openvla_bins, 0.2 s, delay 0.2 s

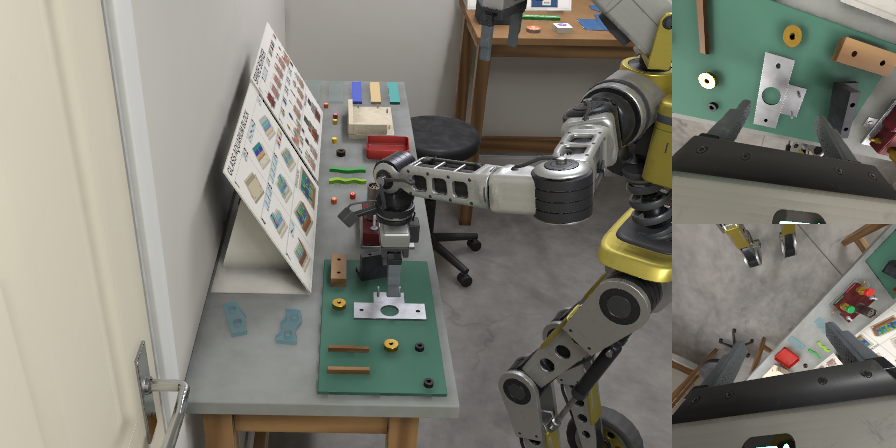R 343 -371 1617, -1 85 52, -62 40 -67, 110. L 99 91 1401, -1 85 52, -2 -52 85, 89. Camera 889, 1 -85 -52

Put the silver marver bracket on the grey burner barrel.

128 128 128 128 128 128 255 128 130 129 128 128 128 206
